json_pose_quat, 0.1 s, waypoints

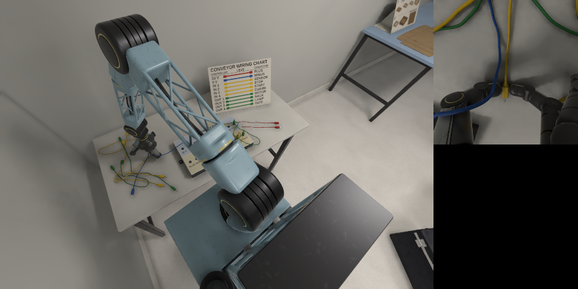R 661 142 5, 2 0 -100, 96 27 2, 12, tips 0 -19 158, 30 124 157, 0 16 160, -30 127 155. Base. Head -37 58. Camera -6 162 969, 43 -32 -85, -60 -80 0
{"arm": {"position": [0.661, 0.142, 0.005], "rotation": [0.010, 0.602, 0.798, 0.006], "gripper": 0.012, "thumb": [0.000, -0.019, 0.158], "index": [0.030, 0.124, 0.157], "middle": [0.000, 0.016, 0.160], "ring": [-0.030, 0.127, 0.155]}, "base": [0.000, 0.000, 0.000], "head": [-0.646, 1.009]}

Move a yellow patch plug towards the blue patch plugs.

{"arm": {"position": [0.661, 0.142, 0.001], "rotation": [-0.006, 0.602, 0.799, -0.008], "gripper": 0.000, "thumb": [0.000, -0.017, 0.158], "index": [0.030, 0.124, 0.158], "middle": [0.000, 0.011, 0.158], "ring": [-0.030, 0.125, 0.156]}, "base": [0.000, 0.000, -0.001], "head": [-0.634, 1.009]}
